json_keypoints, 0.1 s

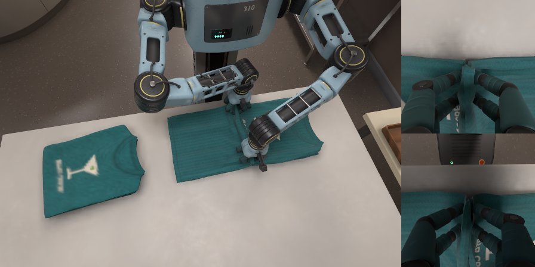R 275 6 49, 0 1 -100, 0 100 1, 6, tips 19 -10 128, 19 12 128, -19 10 128, -19 -14 129. L 481 7 50, 0 0 -100, 0 -100 0, 4, tips 18 8 128, 19 -12 128, -19 -12 128, -19 8 127. Base. Camera 719 -214 852, -41 7 -91, 17 98 -1
{"right": {"points": [275.0, 5.6, 169.2, 274.7, -6.6, 49.1, 274.7, 19.5, 49.3], "thumb": [18.6, -10.3, 128.5], "index": [18.6, 12.0, 127.8], "middle": [-18.6, 9.9, 127.7], "ring": [-18.6, -13.7, 128.5]}, "left": {"points": [481.4, 6.5, 169.5, 481.5, -5.3, 49.5, 481.4, 18.4, 49.5], "thumb": [18.4, 7.9, 128.5], "index": [18.6, -11.9, 128.1], "middle": [-18.6, -11.9, 127.6], "ring": [-18.6, 8.5, 126.7]}, "base": [0.0, 0.0, 0.000]}

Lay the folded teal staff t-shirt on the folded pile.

{"right": {"points": [275.2, 6.2, 193.5, 274.8, -3.3, 73.5, 274.8, 16.7, 73.6], "thumb": [18.6, 11.6, 116.4], "index": [18.6, -18.1, 108.7], "middle": [-18.6, -21.0, 107.4], "ring": [-18.6, 18.4, 109.0]}, "left": {"points": [482.8, 6.4, 194.2, 482.7, -3.5, 74.2, 482.6, 16.5, 74.2], "thumb": [18.4, -13.8, 116.0], "index": [18.6, 19.5, 108.3], "middle": [-18.6, 17.0, 109.4], "ring": [-18.6, -18.4, 109.4]}, "base": [0.1, 0.0, 0.000]}
